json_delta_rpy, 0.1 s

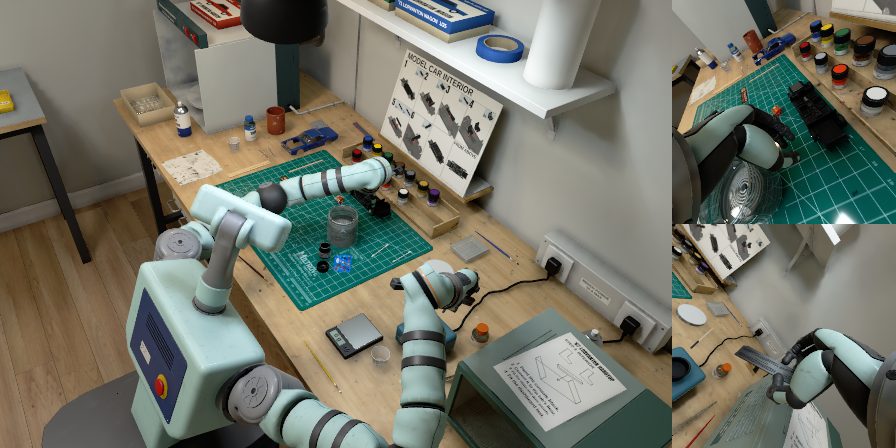R 553 -294 1068, 33 -4 -94, 93 14 32, 9, tips 15 24 91, 15 53 91, 5 37 56. L 736 242 870, 30 -12 -95, 8 -98 15, 14, tips 13 -26 105, 21 -53 105, 5 -52 105. Base. Camera -86 -729 1889, 44 61 -66, 83 -56 3

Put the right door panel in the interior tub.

{"right": {"position": {"x": 1.6, "y": -1.3, "z": -1.2}, "grip": 0.07}, "left": {"position": {"x": 1.2, "y": -1.0, "z": -0.8}}, "base": {"forward": 1.0, "left": 0.1, "turn_left": -0.5}}
